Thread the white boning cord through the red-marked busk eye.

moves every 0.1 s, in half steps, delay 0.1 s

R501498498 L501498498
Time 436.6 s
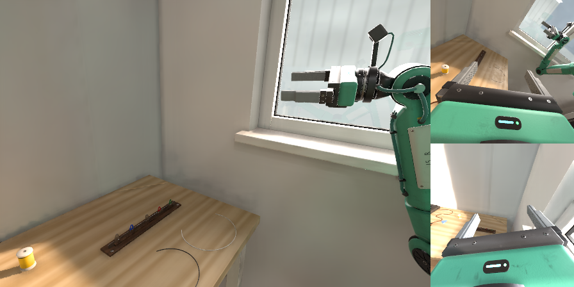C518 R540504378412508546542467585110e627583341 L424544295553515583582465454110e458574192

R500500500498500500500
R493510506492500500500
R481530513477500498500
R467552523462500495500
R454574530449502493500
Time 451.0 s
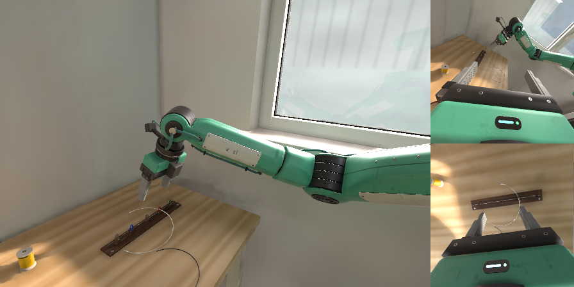C518 R460579380466593515548503588077e569553363 L424544295553515583582465454110e458574192

done
